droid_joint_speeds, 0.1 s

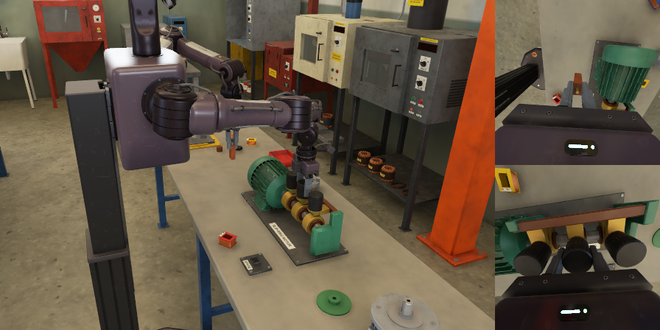R joints 84 1 -104 56 -75 2 149, 546 2 184, 0 0 -100, -5 -100 0, 47. L joints 116 63 -125 125 -74 2 59, 376 263 272, 0 0 -100, 100 0 0, 15. Torso joints 857. Base. Camera -99 -1091 850, 34 84 -42, 93 -36 1

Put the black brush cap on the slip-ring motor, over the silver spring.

[0.00, 0.00, 0.00, 0.01, 0.00, 0.00, 0.01, 0.43, 0.00, 0.00, 0.00, 0.00, 0.00, 0.00, 0.00, 0.93, 0.000, 0.000, 0.000, 0.00]
